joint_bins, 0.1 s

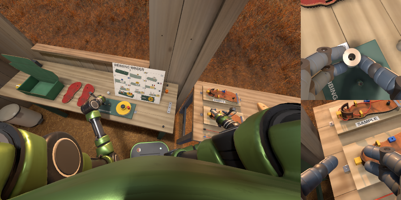R joints 76 -20 135 -117 103 -130, 320 -479 992, 65 -41 -65, -53 -85 0, 34, tips 0 -26 145, 12 25 146, -12 25 146. L joints 23 -10 115 26 -62 95, 510 393 887, 40 45 -80, 72 -70 -4, 12, tips 0 17 145, 12 -14 147, -12 -11 146. Torso joints 649. Base. Head -4 62. Camera 96 -4 1636, 47 -3 -88, -7 -100 0

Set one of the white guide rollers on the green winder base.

128 128 128 128 128 128 69 128 128 128 128 128 128 128 128 128 128 128 126 129 130 126 0 128 128 128 128 128 128 128 128 128 128 128 128 128 128 128
